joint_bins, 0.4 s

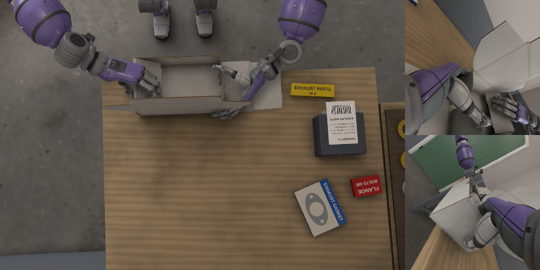R joints 53 47 -44 104 90 -35 -76, 508 -83 846, 51 30 -81, 0 94 35, 54, tips 15 15 124, 21 84 125, 4 83 125, -12 81 122. L joints 43 41 -32 84 130 -38 5, 517 111 861, -8 -99 -6, -97 6 23, 96, tips 23 15 121, 21 -110 122, 4 -110 123, -13 -113 118. Torso joints 421. Base. Camera 759 74 2057, -10 0 -99, 4 100 -1

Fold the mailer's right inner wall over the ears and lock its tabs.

134 128 121 129 106 123 144 105 128 132 127 128 124 128 128 125 128 128 125 128 128 128 128 128 128 128 128 255 128 129 128 128 127 127 128 127 128 128 128 128 128 128 128 128
